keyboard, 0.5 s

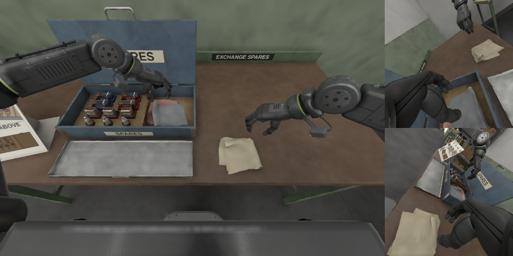R 211 388 260, 0 100 -1, -92 0 40, 33, tips 13 16 105, 20 62 105, 5 62 105, -8 34 56, -18 33 50. L -117 359 384, 1 100 -1, -92 1 -40, 43, tips 13 -11 104, 20 -68 105, 5 -67 105, -9 -34 55, -18 -33 50. Base. Head 0 55. Camera 547, 0 82 57, 100 0 0

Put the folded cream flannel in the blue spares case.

R> d12 f12 w16 k3 e12 j1 L> d62 f7 s21 k3 q18 l2
